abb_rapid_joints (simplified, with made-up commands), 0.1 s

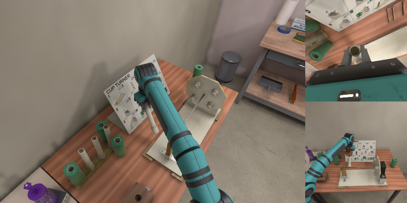R joints 50 21 63 0 96 163, 576 -606 206, 0 0 -100, -54 -84 0, 26. Base. Camera 373 -38 948, 19 -63 -76, -95 -30 2
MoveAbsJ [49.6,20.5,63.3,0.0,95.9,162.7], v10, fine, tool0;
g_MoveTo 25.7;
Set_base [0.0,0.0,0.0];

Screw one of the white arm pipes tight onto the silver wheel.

MoveAbsJ [49.2,20.2,64.0,-2.5,96.1,158.4], v100, fine, tool0;
g_MoveTo 0.0;
Set_base [0.0,0.2,0.0];
